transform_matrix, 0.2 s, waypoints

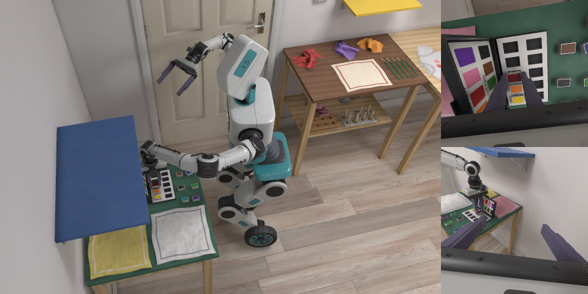R 434 -134 1081, 63 68 -38, 73 -68 0, 128. L 507 279 834, 0 0 -100, -98 -21 0, 31. Base. Camera 263 1407 2419, -4 -65 -76, -100 5 1
right matrix: 0.257 0.731 0.632 0.434 0.275 -0.682 0.677 -0.134 0.926 0.000 -0.377 1.081; gripper: 0.128
left matrix: 0.205 -0.979 0.002 0.507 -0.979 -0.205 0.002 0.279 -0.002 -0.003 -1.000 0.834; gripper: 0.031
base: 0.000 0.000 0.000

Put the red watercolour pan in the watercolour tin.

left matrix: 0.205 -0.979 0.003 0.507 -0.979 -0.205 0.002 0.279 -0.001 -0.003 -1.000 0.831; gripper: 0.028
